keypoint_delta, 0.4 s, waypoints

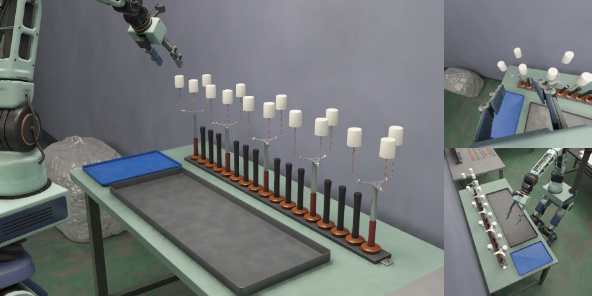R -183 286 1766, 33 71 62, 88 0 -47, 70. Base. Camera 696, -1 32 95, 100 2 0

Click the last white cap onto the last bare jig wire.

done
